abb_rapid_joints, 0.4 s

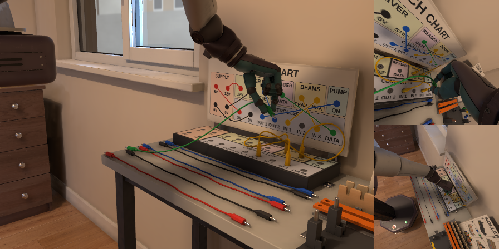R joints 42 58 36 102 52 -46 -72, 596 -207 165, 4 -31 -95, 88 -44 18, 1, tips 15 36 124, 16 58 125, 7 45 66, -10 42 60, -22 41 54. Torso joints 777. Base. Camera -98 -701 332, 64 73 -25, 75 -66 1
MoveAbsJ [41.8,57.8,36.0,101.9,51.7,-46.2,-72.5], vmax, fine, tool0;
g_MoveTo 0.9;
Set_thumb [15.2,35.5,124.3];
Set_index [15.9,58.1,125.5];
Set_middle [6.7,44.6,66.3];
Set_ring [-9.6,41.9,59.6];
Set_little [-21.7,41.0,54.0];
Set_torso [776.8];
Set_base [0.0,0.0,0.0];

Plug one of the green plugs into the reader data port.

MoveAbsJ [38.9,58.9,39.6,96.7,64.5,-51.7,-64.8], vmax, fine, tool0;
g_MoveTo 0.0;
Set_thumb [15.7,41.6,122.5];
Set_index [16.4,52.6,124.0];
Set_middle [6.6,44.6,66.2];
Set_ring [-9.6,41.9,59.7];
Set_little [-21.5,41.0,54.0];
